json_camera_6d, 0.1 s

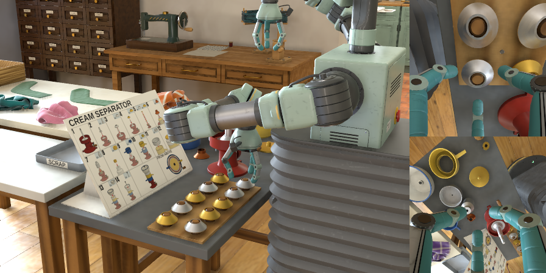R 226 -323 1899, 0 95 32, -1 32 -95, 39, tips 0 -28 146, 24 14 146, -24 14 146. L 124 115 1632, 0 95 31, -100 1 -3, 68, tips 0 42 146, 36 -21 147, -36 -21 147. Base. Camera 675, 0 -95 -32
{"right": {"position": [0.226, -0.323, 1.899], "rotation": [1.000, -0.002, -0.007, -0.006, 0.316, -0.949], "gripper": 0.039, "thumb": [0.000, -0.028, 0.146], "index": [0.024, 0.014, 0.146], "middle": [-0.024, 0.014, 0.146]}, "left": {"position": [0.124, 0.115, 1.632], "rotation": [0.033, 0.311, -0.950, -0.999, 0.014, -0.030], "gripper": 0.068, "thumb": [0.000, 0.042, 0.146], "index": [0.036, -0.021, 0.147], "middle": [-0.036, -0.021, 0.147]}, "base": [0.000, 0.000, 0.000]}

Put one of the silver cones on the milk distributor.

{"right": {"position": [0.226, -0.323, 1.899], "rotation": [1.000, -0.002, -0.007, -0.006, 0.316, -0.949], "gripper": 0.040, "thumb": [0.000, -0.028, 0.146], "index": [0.025, 0.014, 0.146], "middle": [-0.024, 0.014, 0.146]}, "left": {"position": [0.125, 0.135, 1.639], "rotation": [0.033, 0.312, -0.950, -0.999, 0.014, -0.030], "gripper": 0.068, "thumb": [0.000, 0.042, 0.146], "index": [0.037, -0.021, 0.147], "middle": [-0.037, -0.021, 0.147]}, "base": [0.000, 0.000, 0.000]}
